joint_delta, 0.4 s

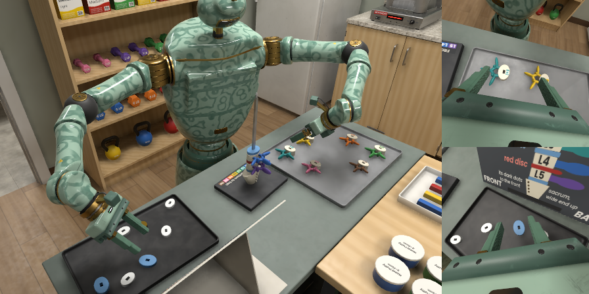R joints 108 60 -105 55 -60 76 -100, 658 -441 845, 37 57 -73, 85 -53 1, 51. L joints 119 45 -116 96 -80 111 -155, 431 211 847, -65 -22 -73, -32 95 0, 102. Torso joints 174. Base. Camera 1227 -464 1503, -75 32 -58, 40 91 -1

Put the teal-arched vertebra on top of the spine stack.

R501501500502500499501500 L461440539498524448580500 B500500500
